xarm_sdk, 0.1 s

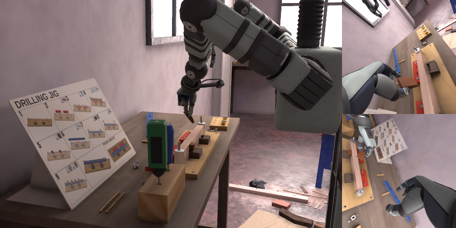R 407 -320 289, 0 0 -100, 87 50 0, 26, tips 13 13 104, 13 66 105, 5 36 62, -8 34 55. L 417 -74 149, 5 -10 -99, -53 84 -11, 15, tips 13 -20 104, 12 -57 105, 5 -38 53, -9 -35 47. Base. Camera 146 1099 432, 27 -94 -23, -96 -27 0
right.set_servo_cartesian([406.9, -320.1, 289.1, -179.8, -0.1, 119.8])
right.set_gripper_position(273)
right.move_thumb(12.5, 12.7, 104.5)
right.move_index(13.0, 66.2, 105.2)
right.move_middle(5.4, 36.2, 61.9)
right.move_ring(-8.2, 33.9, 55.1)
left.set_servo_cartesian([417.3, -73.7, 149.3, -173.7, -0.6, -147.8])
left.set_gripper_position(154)
left.move_thumb(12.5, -20.3, 104.1)
left.move_index(12.4, -57.3, 105.2)
left.move_middle(5.3, -37.7, 52.8)
left.move_ring(-8.6, -35.4, 47.3)
base.move(0.0, 0.0, 0.0)

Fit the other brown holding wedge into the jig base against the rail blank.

right.set_servo_cartesian([407.1, -320.1, 289.1, -179.8, 0.0, 119.8])
right.set_gripper_position(274)
right.move_thumb(11.9, 12.0, 104.5)
right.move_index(13.2, 66.6, 105.2)
right.move_middle(5.4, 36.2, 62.0)
right.move_ring(-8.2, 33.9, 54.8)
left.set_servo_cartesian([407.8, -95.3, 145.7, -172.7, 7.0, -153.3])
left.set_gripper_position(5)
left.move_thumb(13.7, -36.8, 99.4)
left.move_index(15.0, -40.5, 100.1)
left.move_middle(5.3, -37.7, 52.7)
left.move_ring(-8.6, -35.5, 47.2)
